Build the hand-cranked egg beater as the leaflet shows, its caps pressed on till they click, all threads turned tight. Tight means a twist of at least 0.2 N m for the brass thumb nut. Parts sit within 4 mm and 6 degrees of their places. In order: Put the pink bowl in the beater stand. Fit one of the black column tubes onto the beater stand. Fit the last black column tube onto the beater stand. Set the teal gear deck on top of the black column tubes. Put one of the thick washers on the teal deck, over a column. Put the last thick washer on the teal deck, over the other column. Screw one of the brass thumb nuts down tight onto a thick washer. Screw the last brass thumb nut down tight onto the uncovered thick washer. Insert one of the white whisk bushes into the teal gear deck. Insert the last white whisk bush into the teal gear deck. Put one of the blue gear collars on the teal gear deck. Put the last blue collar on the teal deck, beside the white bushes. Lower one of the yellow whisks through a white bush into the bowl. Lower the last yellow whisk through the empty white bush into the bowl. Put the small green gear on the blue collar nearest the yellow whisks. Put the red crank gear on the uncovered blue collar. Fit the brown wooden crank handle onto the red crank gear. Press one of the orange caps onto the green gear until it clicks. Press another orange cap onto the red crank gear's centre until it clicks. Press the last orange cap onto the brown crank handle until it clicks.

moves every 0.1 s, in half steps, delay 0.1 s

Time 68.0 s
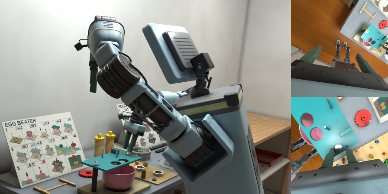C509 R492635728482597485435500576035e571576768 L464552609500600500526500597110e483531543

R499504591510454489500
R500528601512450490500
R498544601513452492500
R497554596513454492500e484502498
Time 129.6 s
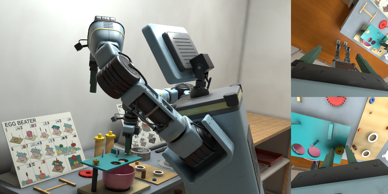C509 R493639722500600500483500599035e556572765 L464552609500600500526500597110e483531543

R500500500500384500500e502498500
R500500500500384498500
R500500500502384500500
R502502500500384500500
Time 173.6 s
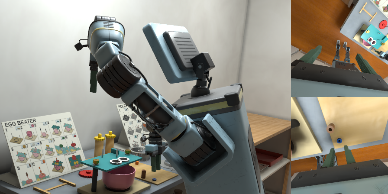C509 R529665731512599491558500581030e587585768 L464552609500600500526500597110e483531543

R498516500
hold
R500500500
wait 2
R502518500
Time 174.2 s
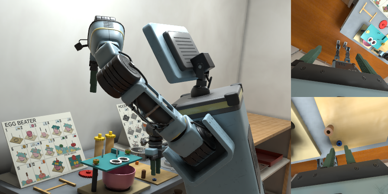C509 R529667731511599491558500582030e586585768 L464552609500600500526500597110e483531543

R502532502
R500530502
R500520500
R500512500
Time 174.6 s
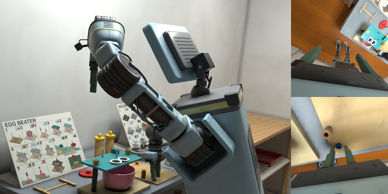C509 R529673731512599491558500582030e584586768 L464552609500600500526500597110e483531543

R500508500
hold
hold
R500500500500500500470
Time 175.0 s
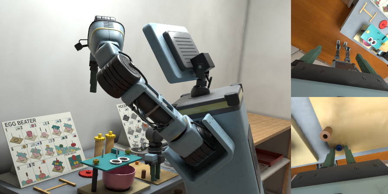C509 R529674731512599491558500582030e584586768 L464552609500600500526500597110e483531543

hold
hold
hold
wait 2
R498476500
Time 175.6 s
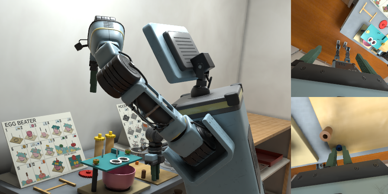C509 R529674731512599491558500582018e584586768 L464552609500600500526500597110e483531543

R496448499
R490428497
R483420490
R472414486e481476503
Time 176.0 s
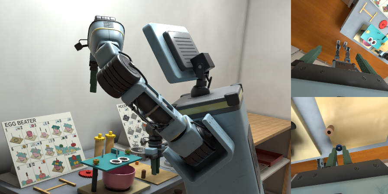C509 R527662731511599491558501582018e586584768 L464552609500600500526500597110e483531543

R460414480e460472500
R447412476
R439424471
R430438466
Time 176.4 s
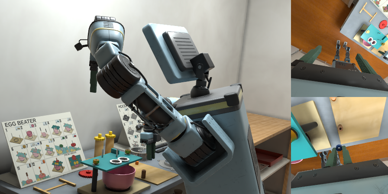C509 R518643726511599491558500582018e575578768 L464552609500600500526500597110e483531543

R422446465
R418456462
R417462460
R415470460
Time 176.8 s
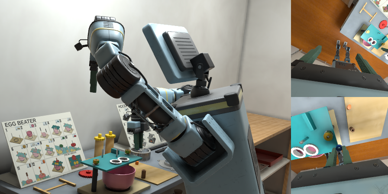C509 R498631718512599492558500582018e555571764 L464552609500600500526500597110e483531543

R413476459e411474459
R411484457e412478453
R411490457e416486450
R417498460
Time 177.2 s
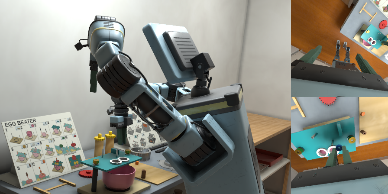C509 R481627710512599492558500582018e536567755 L464552609500600500526500597110e483531543

R426500465502500502500
R451512477
R473518488
R488514496
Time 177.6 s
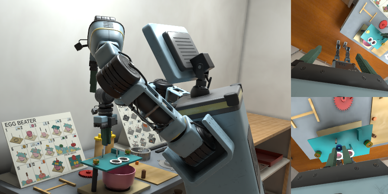C509 R467628704512599493558499582018e525568747 L464552609500600500526500597110e483531543

R496508499
hold
hold
hold
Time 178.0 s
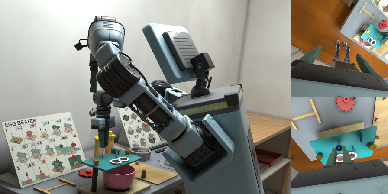C509 R466630703511599492558500582018e525568747 L464552609500600500526500597110e483531543

R500502500
R500504500
R500508500498500500500
R500508500
R500508500
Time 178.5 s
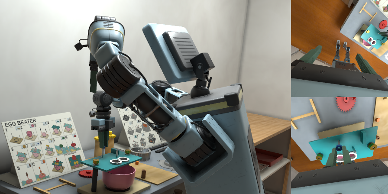C509 R466631703511599492558500582018e525569747 L464552609500600500526500597110e483531543

R500508500
R500508500
R500508500
R500506500
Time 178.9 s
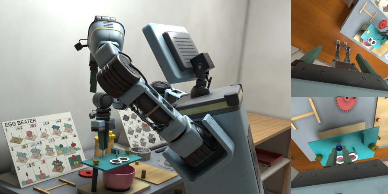C509 R466633704511599492558500582018e525570747 L464552609500600500526500597110e483531543

hold
hold
R500518500
R500534500
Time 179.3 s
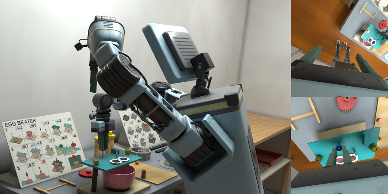C509 R466635703511599492558500582018e525571747 L464552609500600500526500597110e483531543

R500536500e494510497
R500530500
R500518500
R502510500
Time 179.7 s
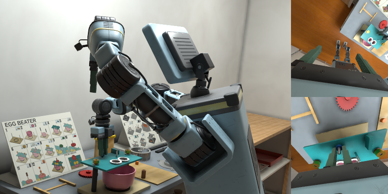C509 R466641704512599492558500582018e524573747 L464552609500600500526500597110e483531543

hold
hold
R500500500500500500510
R500500500500500500509
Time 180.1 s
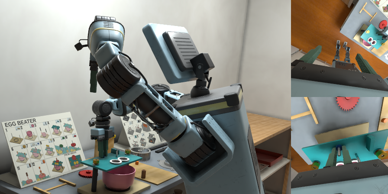C509 R466641704511599492558500582022e524573747 L464552609500600500526500597110e483531543

hold
hold
R500496500
R500476500
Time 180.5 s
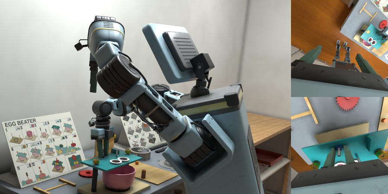C509 R466641704511599492558500582027e524573747 L464552609500600500526500597110e483531543

R500452500
R499430504500502500500
R498422512502504500503
R501442538502514500500e521470511
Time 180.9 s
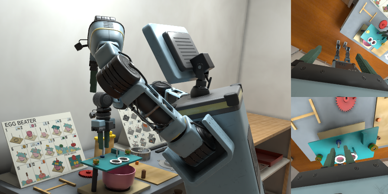C509 R466627705511599492559500581028e526568748 L464552609500600500526500597110e483531543

R501472567502526502500
R500500583503530505500
R502518585504530503500
R502530583504530503500
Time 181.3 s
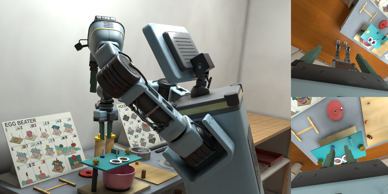C509 R466626721507599492575500567030e534567754 L464552609500600500526500597110e483531543

R500536583504532503500e529516522
R500540583506532503500e526512518
R500542583506530503500e522514515
R500548583504530503500
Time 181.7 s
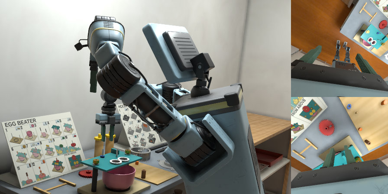C509 R467634739503600494588500547030e540571758 L464552609500600500526500597110e483531543

R502552583504532503500
R502554583506530503500
R500558583506530503500
R501562579506528501500
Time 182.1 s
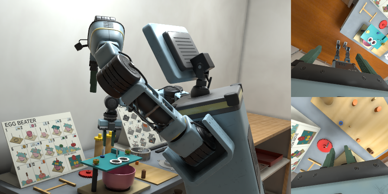C509 R468646758501600497597500525030e542577760 L464552609500600500526500597110e483531543

R502564573506526501500e494526499
R500568555504520503500e490524497
R501566536502514502500
R499554518502506500500
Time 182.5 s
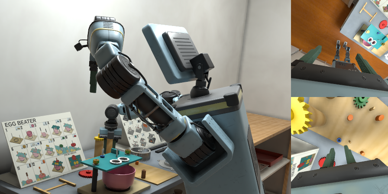C509 R468661770500600499600500509030e540583759 L464552609500600500526500597110e483531543

R499542504502502500500
R500524500
R500510500
hold
